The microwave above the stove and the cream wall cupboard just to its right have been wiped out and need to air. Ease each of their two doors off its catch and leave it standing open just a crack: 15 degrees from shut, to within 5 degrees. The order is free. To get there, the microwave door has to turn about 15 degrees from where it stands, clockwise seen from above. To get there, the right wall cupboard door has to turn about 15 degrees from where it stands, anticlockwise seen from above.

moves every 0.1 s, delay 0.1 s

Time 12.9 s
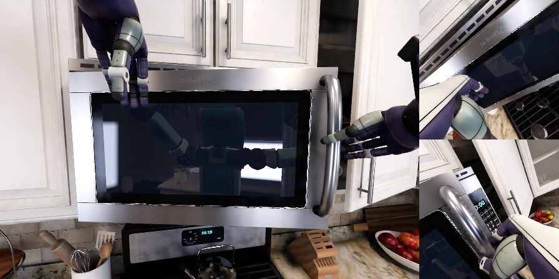C505 R564506342443540571578500563015t516532621i519561622m504562622r488563618l473560608e632530257 L471487319500600500518500402093t515510622i521397619m504395623r487394619l472399598e410479261

Rt501527487i500486496r500499500
Rt500526488m500494497r500498500
Ri500487496
hold
R498500499t500519492i500491497m501496498
R498499499t500506498i499497499m500499499r500499500
R498499498t500499500i499500500m500501500r500501500
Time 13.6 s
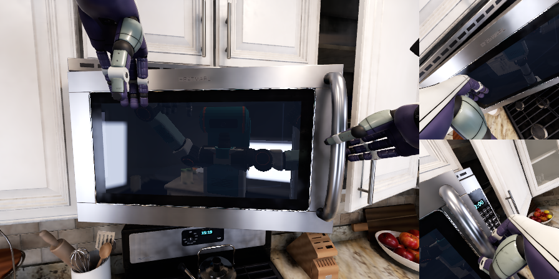C505 R563506339443540571578500563015t516531621i521561622m504562622r488563619l473560608e632532257 L471487319500600500518500402093t515510622i521397619m504395623r487394619l472399598e410479261

R499499498i499501500l500501500
Rm500501500r500502500l500502500
R500499498t500500499i500501500m500502500
R501499498t500497499i500503500m500504500r500504500l500504500
R502498498t500493500i501511501m500507501r500507500l500508500
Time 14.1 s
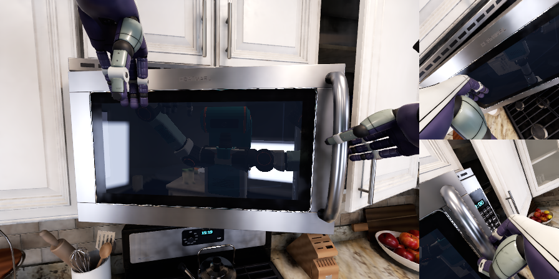C505 R563505339443540571578500563020t516529621i520563623m504564622r488565619l473562608e632532257 L471487319500600500518500402093t515510622i521397619m504395623r487394619l472399598e410479261

R502498497t500490500i501510500m500510501r500510500l499513500
R503497495t500489501i501510500m500512501r500511500l500514499
R504496494t499491500i500509499m500512500r500511500l500513498
R507495491t499492501i500509500m500510500r500510500l500510498
R510493488m500505500r500506500
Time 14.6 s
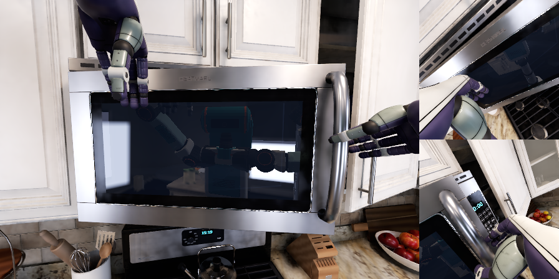C505 R565504336443540571578500563049t515516622i521578623m504580623r488580619l473580607e632534258 L471487319500600500518500402093t515510622i521397619m504395623r487394619l472399598e410479261

R514491484r500502500
R519489481t500499500i500501500
R526487480
R531487481
R530491486
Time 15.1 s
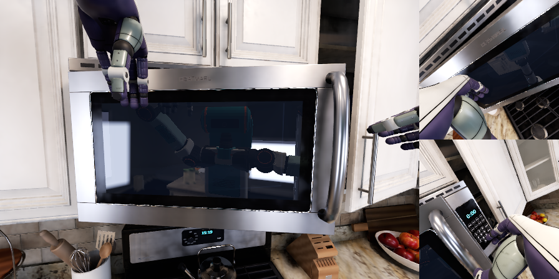C505 R576498327442540571578500563056t515512622i521583623m504583623r488584620l472584606e631545263 L471487319500600500518500402093t515510622i521397619m504395623r487394619l472399598e410479261

R527494492
R521496496
R514497498
R507498500
R502499500
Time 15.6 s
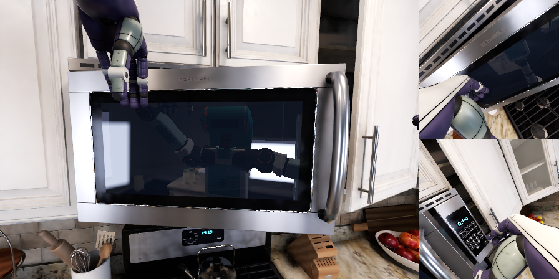C505 R588496323442540571578500563056t515512622i521583623m504583623r488584620l472584606e629552266 L471487319500600500518500402093t515510622i521397619m504395623r487394619l472399598e410479261

hold
hold
hold
hold
hold
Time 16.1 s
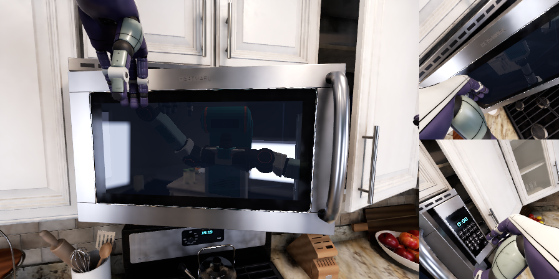C505 R588496324443540571578500563056t515512622i521583623m504583623r488584620l472584606e629552267 L471487319500600500518500402093t515510622i521397619m504395623r487394619l472399598e410479261

hold
hold
hold
hold
hold
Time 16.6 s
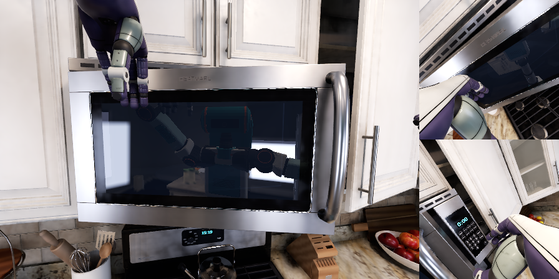C505 R588496324443540571578500563056t515512622i521583623m504583623r488584620l472584606e629552267 L471487319500600500518500402093t515510622i521397619m504395623r487394619l472399598e410479261

done
